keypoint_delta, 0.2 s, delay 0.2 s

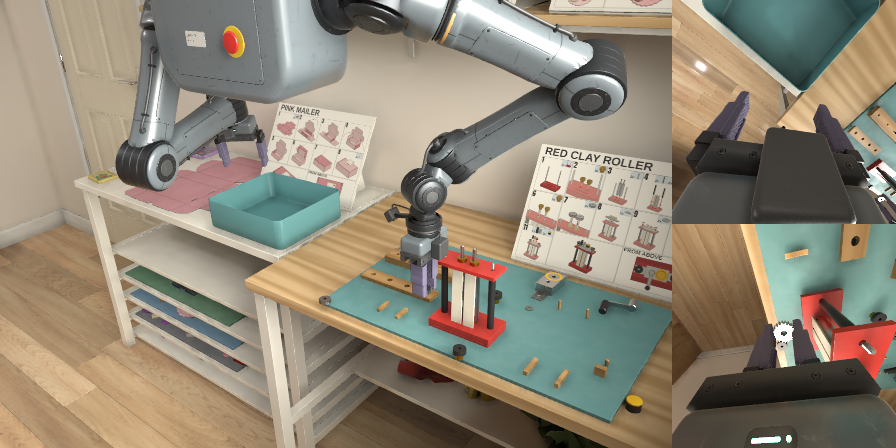R 132 651 1057, 0 100 0, 64 0 77, 26. L -273 517 1511, 7 97 25, 98 -2 -19, 94. Base. Camera 783, -3 43 90, 100 7 0

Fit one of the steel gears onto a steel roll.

R529414512517500517485500480 L500500500 B500500500
